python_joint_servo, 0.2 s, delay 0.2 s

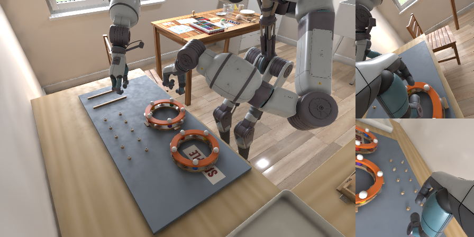R joints 117 52 -121 104 76 -25 15, 719 -181 881, 2 2 -100, 71 71 3, 13, tips 24 35 133, 26 82 135, 9 54 93. L joints 60 37 -51 120 66 -72 -18, 538 -13 899, 1 -2 -100, -16 99 -3, 14, tips 24 -34 133, 26 -81 136, 9 -55 87. Torso joints 488. Base. Camera 989 676 1428, -43 -63 -64, -82 57 -1
right.servo_j([2.036, 0.903, -2.110, 1.809, 1.323, -0.438, 0.258])
right.gripper.move(0.013)
right.move_thumb(0.024, 0.035, 0.133)
right.move_index(0.026, 0.082, 0.135)
right.move_middle(0.009, 0.054, 0.093)
left.servo_j([1.040, 0.638, -0.895, 2.096, 1.150, -1.264, -0.306])
left.gripper.move(0.014)
left.move_thumb(0.024, -0.034, 0.133)
left.move_index(0.026, -0.081, 0.136)
left.move_middle(0.009, -0.055, 0.087)
torso.move(0.488)
base.move(0.000, 0.000, 0.000)

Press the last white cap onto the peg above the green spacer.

right.servo_j([2.037, 0.903, -2.109, 1.809, 1.322, -0.439, 0.259])
right.move_thumb(0.024, 0.034, 0.133)
left.servo_j([1.013, 0.815, -0.775, 2.133, 1.282, -1.243, -0.345])
left.gripper.move(0.025)
left.move_thumb(0.024, -0.027, 0.134)
left.move_index(0.025, -0.089, 0.135)
left.move_middle(0.009, -0.054, 0.093)
